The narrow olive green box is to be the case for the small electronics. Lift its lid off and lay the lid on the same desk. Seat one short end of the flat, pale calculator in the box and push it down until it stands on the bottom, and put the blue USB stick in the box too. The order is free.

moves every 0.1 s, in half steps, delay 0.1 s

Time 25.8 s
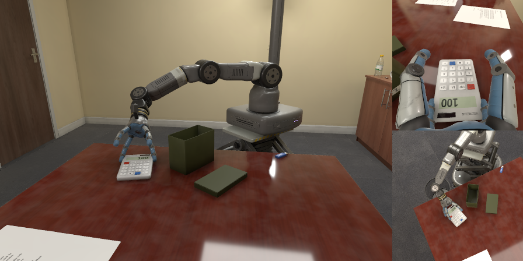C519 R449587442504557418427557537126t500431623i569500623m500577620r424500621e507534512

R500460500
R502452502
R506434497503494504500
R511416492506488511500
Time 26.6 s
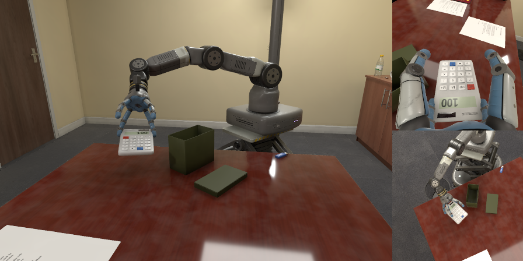C519 R454562439507564423418547531126t500431623i569500623m500577620r424500621e511519511

R565412485530474524500
R571416490536474525500
R576428496542476527500
R577442500546478526500
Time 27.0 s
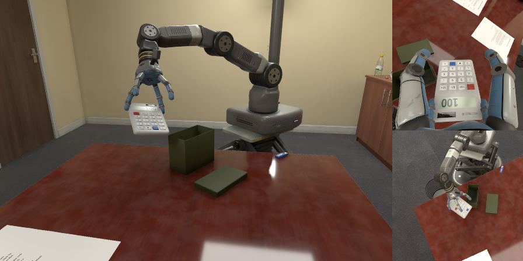C519 R467544436507580440406525522126t500431623i569500623m500577620r424500621e520507506

R575460504548480524500
R571474504550482525500
R569486503550484525500
R565494503550488525500
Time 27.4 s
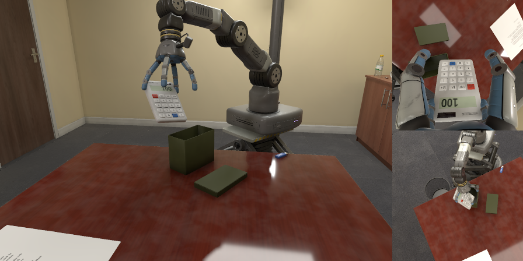C519 R482536437497596472401500512126t500431623i569500623m500577620r424500621e531500499

R561502504550490527500
R557510502550492529500
R551520501546496528500
R542528500540498525500
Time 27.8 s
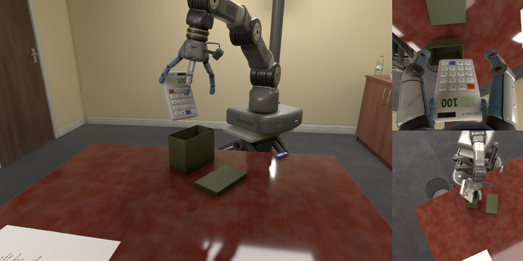C519 R495536439478597507403478500126t500431623i569500623m500577620r424500621e542499490

R533532502533498522500
R525532503525496519500
R513524504516496512500
R505508503
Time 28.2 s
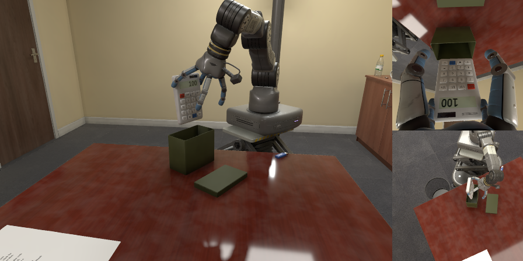C519 R501543439462588529408463491126t500431623i569500623m500577620r424500621e549501485

hold
hold
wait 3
R499498504
hold
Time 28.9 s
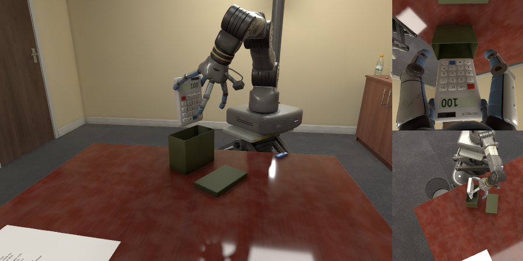C519 R502544439460586531408461489126t500431623i569500623m500577620r424500621e550501484

hold
hold
R500508502503500504500
R501520504507500509500
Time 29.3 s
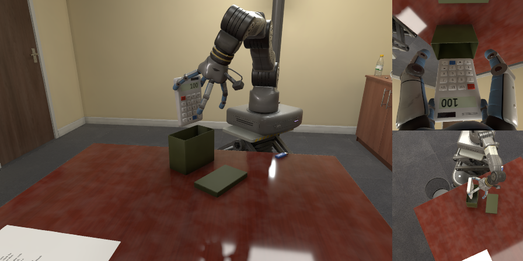C519 R502545440459586532409460489126t500431623i569500623m500577620r424500621e550501485

R501530504512500513500
R499536504512500513500
R498544502507500509500
R500552502505500503500
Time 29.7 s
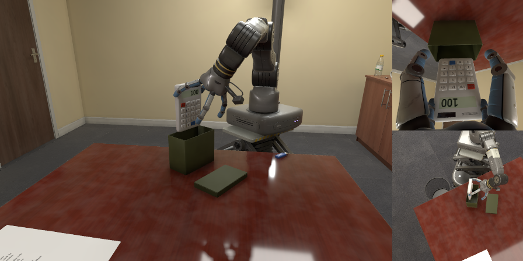C519 R501552440453580538412455486126t500431623i569500623m500577620r424500621e551503483

R500556502
R500556502
R500558502
R500556502
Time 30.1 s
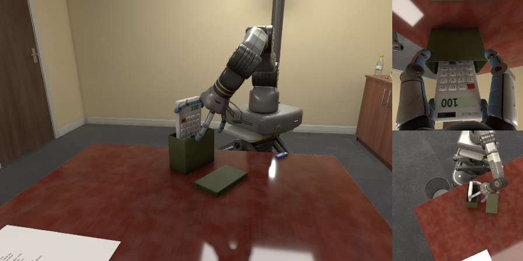C519 R501566440452579539412454486126t500431623i569500623m500577620r424500621e551506481

R499552504
R498546502
R500540502
R500530502
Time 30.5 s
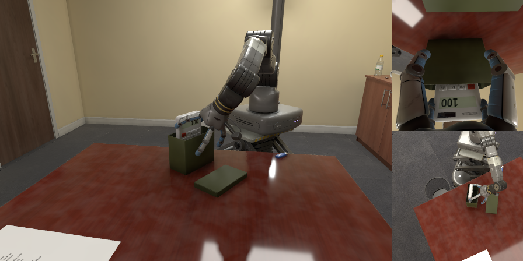C519 R501576441453579539412454486126t500431623i569500623m500577620r424500621e550509479

R500516502
hold
hold
hold
hold
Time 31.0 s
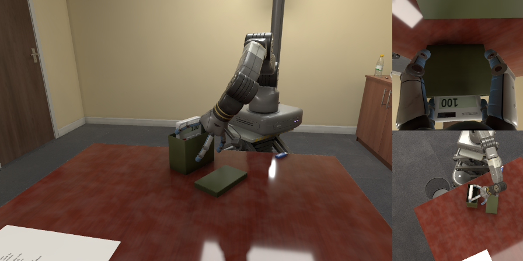C519 R501579441453579539412454486126t500431623i569500623m500577620r424500621e550511479

R500498502
R500502502
R500506502
R500508502
R500508502
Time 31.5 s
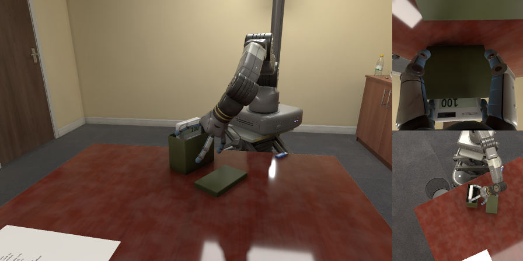C519 R501581441453579539412454486126t500431623i569500623m500577620r424500621e550511478

R500510502m500450506
R500496502
hold
hold
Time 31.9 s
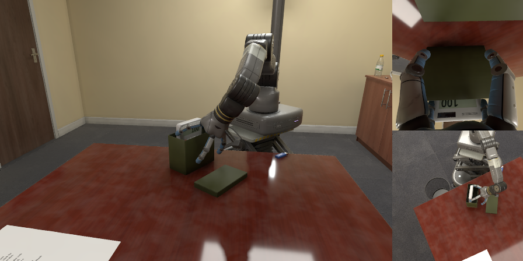C519 R501581441452579539412454486126t500431623i569500623m500577620r424500621e550511478

hold
R498498500
hold
R500500502
R500502502
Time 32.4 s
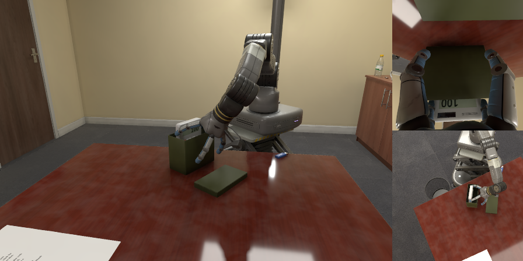C519 R501581441452579539412454486126t500431623i569500623m500577620r424500621e550512478

R500502502
R500502502500500500500
hold
hold
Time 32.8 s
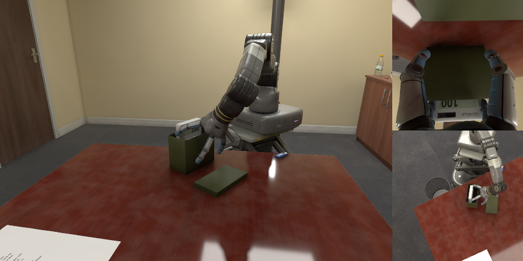C519 R501581441452579539413453486126t500431623i569500623m500577620r425500621e550512478

R498498502500500500500
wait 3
Rt500488495i512500495m500463508r536500507
Rt500480489i520500489m500474506r524500505
Rm500477506r521500505
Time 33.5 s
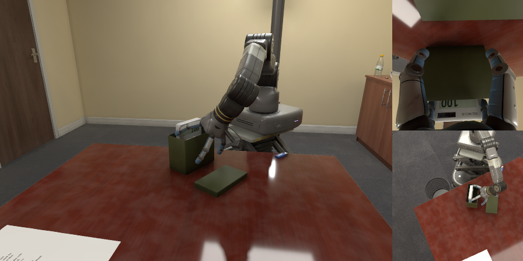C519 R501581441452578539413453486126t500425621i574500622m500577620r424500621e550511478

Rm500479505r518500504
Rm500481505r516500504
Rm500484505r513500504
Rm500487505r511500504
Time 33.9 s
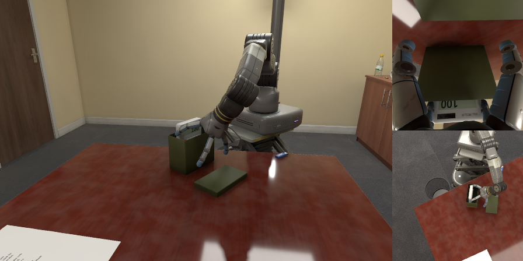C519 R501581441452579539413453486126t500411612i589500613m500577619r423500619e550511478

Rm500490504r509500503
Rm500493503r507500503
Rm500495502r505500502
Rm500497501r503500501
Rm500500501r501500501
Rm500501500r499500500
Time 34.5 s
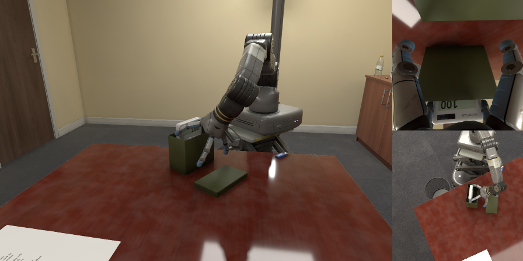C519 R501581441452579539413453486126t500410612i589500612m500578618r421500618e550511478

Rm500503499r497500499
Rm500504498r496500498
Rm500505497r495500497
Rm500506496r495500497
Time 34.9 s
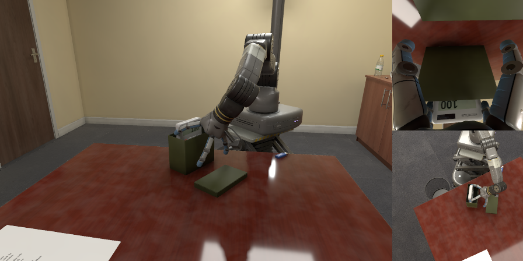C519 R501581441452579539413453486126t500410612i589500612m500582617r417500616e550511478

Rm500506496r495500497
Rr496500497
R504492497m500503498r497500498
R513478490
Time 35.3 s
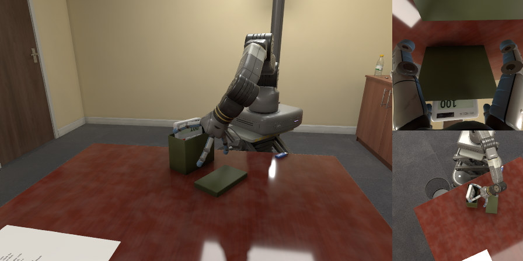C519 R501581441452578539413453486126t500410612i589500612m500588613r413500614e550511478

R524462483
R533450475
R542448468500500498500
R549450463
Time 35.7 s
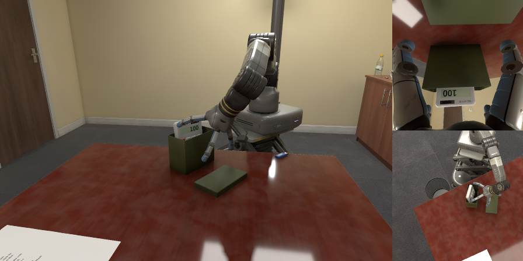C519 R507572436452579539413453486126t500411612i589500612m500589613r411500612e554512477

R549454463502498500500t500510507i491500507m500491507r510500507
R544460468504496499500t500512508i488500508m500488508r512500508
R533470479510486499500t500512508i488500508m500487508r512500508
R524484495524470495500t500511506i486500506m500486506r512500506
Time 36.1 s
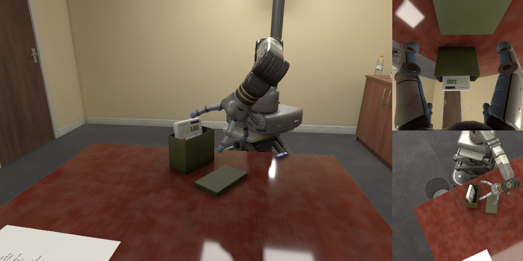C519 R517564428451578539413455482126t500420618i582500618m500581618r419500618e559519473

R517494508533458493500t500509504i488500504m500488504r511500504
R520500513539456493500t500508502i489500502m500491502r511500502
R524502515541456492500t500506501i486500501m500486501r514500501
R531506518543456492500t500504500i487500500m500487500r513500500
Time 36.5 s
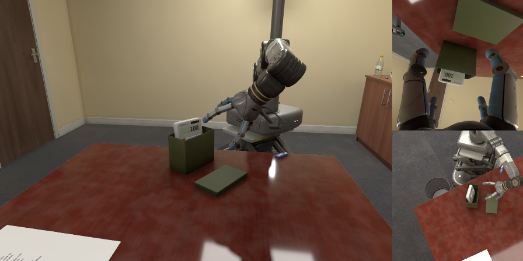C519 R521563429443571542421468447124t500431623i567500623m500568623r432500623e563516473

R537508521543458492500t500504500i488500500m500488500r512500500
R539510523545460492500t500509500i488500500m500488500r512500500
R540510525545460492500t500510499i488500500m500488500r512500500
R542510525545460492500t500510499i495500500m500495500r505500500
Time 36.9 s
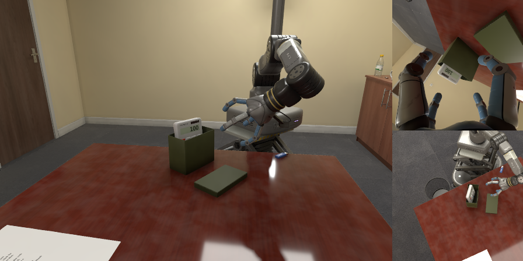C519 R529565434433560544442495419101t500439624i552500623m500553623r447500623e570511474

R542510527545460492500t500509500i495500500m500495500r505500500
R540510527545460492500t500509500r503500500
R540510527543460492500t500503501i496500500m500496500r504500500
R542510527543460492500t500511500i479500497m500479497r521500497
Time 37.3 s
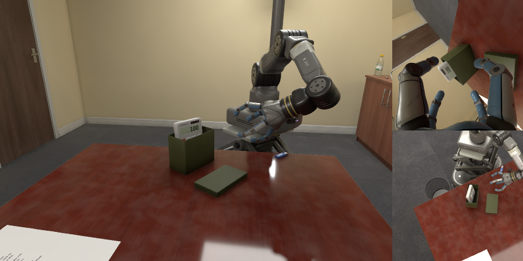C519 R537567439423550540469527409083t500450623i546500623m500547623r453500623e577507477

R542510527543460492500t500503500i499500500m500499500r501500500
R542512527545458492500t500503499i503500500
R542512527544458494500t500499500i510500501
R542512528544458494500
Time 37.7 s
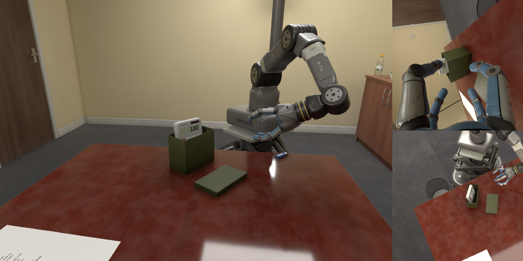C519 R545569443415543531496553415072t500455623i540500623m500540623r460500623e583504479

R542510528544460494500
R542512528546460494500
R540510529544458494500
R538510529544458496500
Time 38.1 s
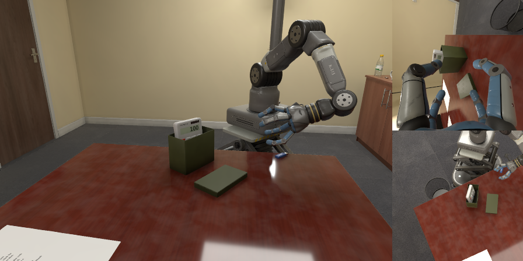C519 R555572450409538515524579444077t500455623i545500623m500545623r455500623e592500485

R538510529544460496500
R538512527544460496500
R540512527544458494500
R540512529544458494500
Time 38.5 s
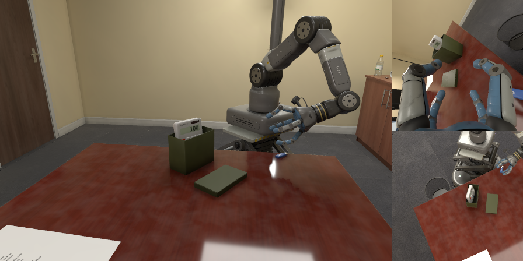C519 R563575455408538501537590478077t500455623i545500623m500545623r455500623e597498489

R540512529544456494500
R538514527542456496500
R536514527542456496500
R532516526542456496500
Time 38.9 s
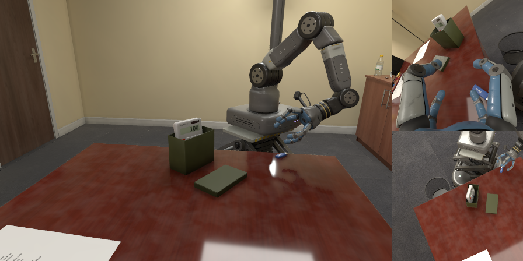C519 R572578460412544484540589520077t500455623i545500623m500545623r455500623e602494496

R527518521542458498500
R521520517542458500500
R516518512540460500500
R509516509536464501500
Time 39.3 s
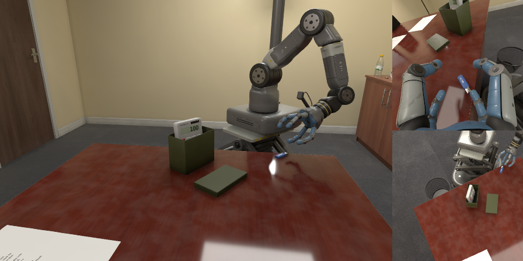C519 R578582464419552471528576558077t500455623i545500623m500545623r455500623e604491502

R505514507532468500500
R503512504526474500500
R503508504518482500500
R500504502
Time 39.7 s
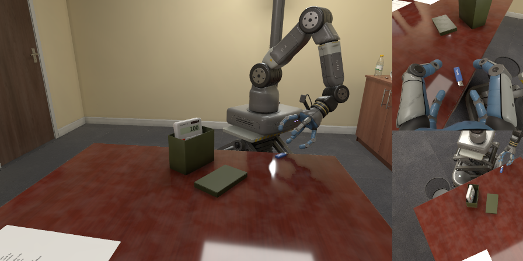C519 R580586466427559466511560579077t500455623i545500623m500545623r455500623e604490503

R498500500502498500500
hold
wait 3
R496498501
hold
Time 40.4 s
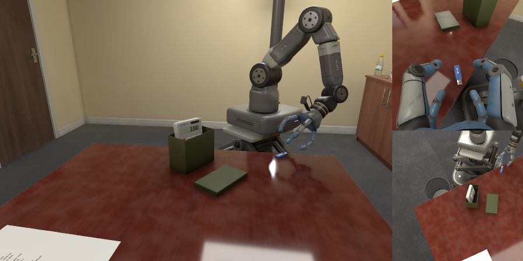C519 R581587466428560465508557582077t500455623i545500623m500545623r455500623e604489504

hold
hold
R492500497t500509500i490500500m500490500r510500500
R485502494t500512500i488500500m500488500r512500500
R479504493t500512500i488500500m500488500r512500500
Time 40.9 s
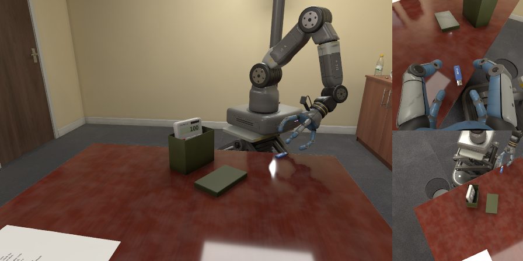C519 R580587465428560465508557582074t500456623i544500623m500544623r456500623e603489503

R477506493t500509500i491500500m500492500r508500500
R475506493t500511497i486500496m500486496r514500496
R475506491t500505500i496500500m500496500r504500500
R477510491t500511496i485500495m500485495r515500495
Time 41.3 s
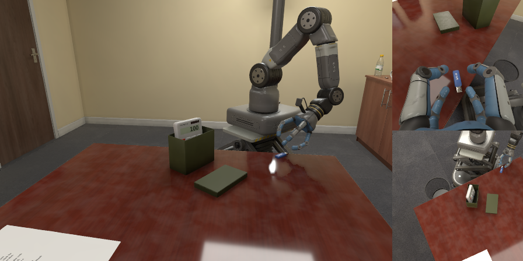C519 R576588464428560465508557582047t500470623i530500623m500530623r470500623e602490501

R481514493t500520491i473500487m500473487r526500487
R483514496t500498501i502500502m500502502r498500502
R487514496
Ri517500507
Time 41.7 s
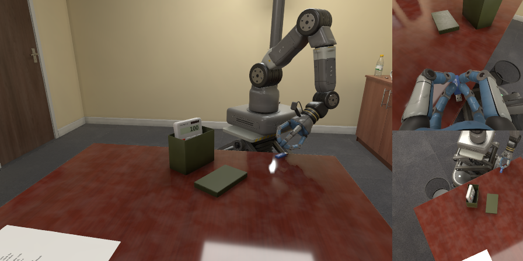C519 R571591462428560465508557582012t500486618i511500616m500511616r489500616e601492498

hold
R498498502
Rt500499500m500502500
R498500500r499500500
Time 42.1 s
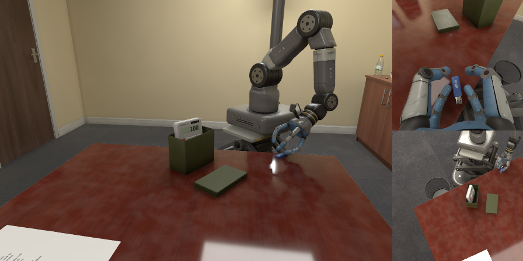C519 R571592462428560465508557582041t500472623i528500623m500527624r473500623e601493496

R498504500
R498508500
R498508500
R498508500
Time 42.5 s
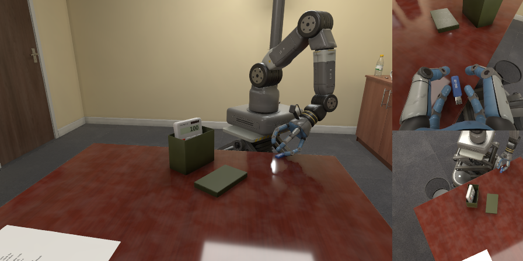C519 R571594462428560465508557582043t500472623i528500623m500528623r472500623e601494495

R498510500
R498510500
R500510500
R498498500
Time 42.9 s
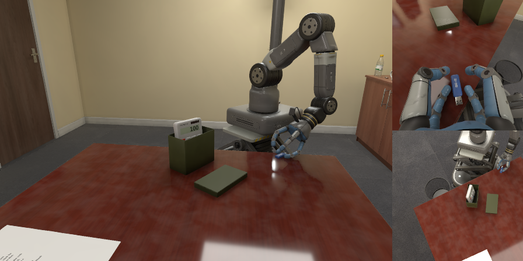C519 R571596462428560465508557582042t500472623i528500623m500527623r473500623e602496494

hold
hold
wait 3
R500502502t500502500i498500500m500497500r503500500
R503506504t500503499i497500499m500496499r504500499
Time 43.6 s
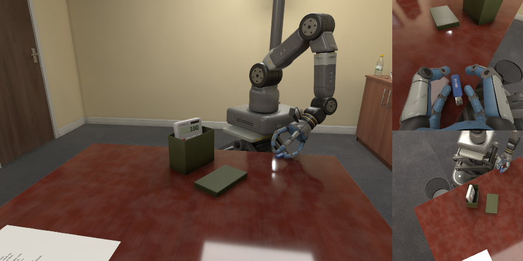C519 R571596462428560465508557582043t500472623i528500623m500528623r472500623e602496494

R503508504t500506498i491500497m500491497r509500497
R502508502t500507498i490500497m500491497r509500497
hold
Rt500504499i495500499m500494499r505500499
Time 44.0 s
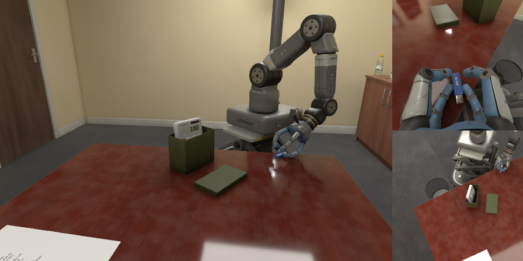C519 R571597462428560465508557582028t500478621i520500621m500520621r481500621e603497494

hold
hold
Rm500495498
Rr504500498
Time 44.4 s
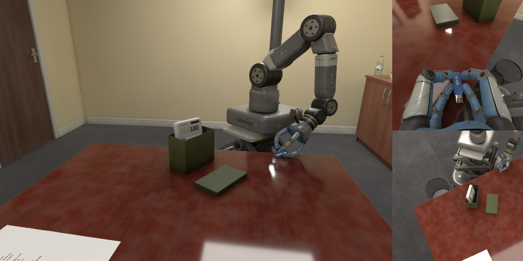C519 R571597462428560466508556582025t500481621i516500620m500520622r481500622e603496494

hold
hold
hold
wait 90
R498486498
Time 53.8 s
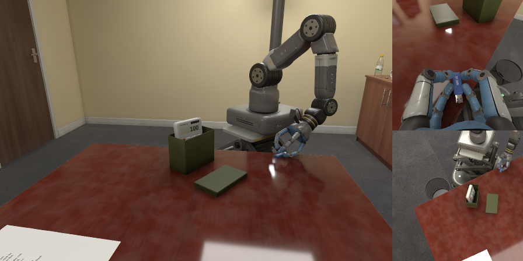C519 R571597462428560466508556582025t500481621i516500620m500520621r481500621e603496494

R498466498
R498452500498504500500
R496448501492510499500
R490458497480524499500
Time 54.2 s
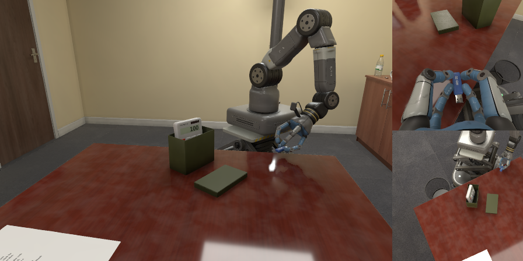C519 R571590462428560466510557581025t500481621i516500620m500520621r481500621e600492497

R485470494469540496500
R481478493465546497500
R479480491463548497500
R472480490464550499500
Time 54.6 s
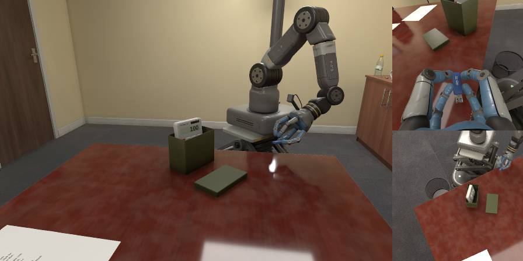C519 R568583461419555477535575557025t500481621i516500620m500520621r481500621e598490497

R468480488465550499500
R464482489467548498500
R460480487467550498500
R456480486468550500500
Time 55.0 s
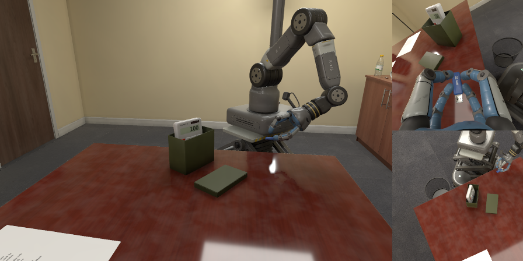C519 R562580459415552492549584526025t500481621i516500620m500520621r481500621e595491494

R456480486466550503500
R456480486466548503500
R456480486466548503500
R458480486466548501500
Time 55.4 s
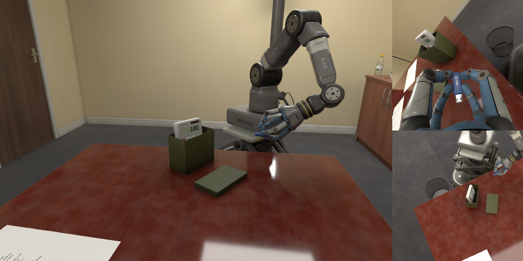C519 R551575456416552514549585481025t500481621i516500620m500520621r481500621e586493489

R458480486466550501500
R458480488466548503500
R456480486466550503500
R456480486466550503500
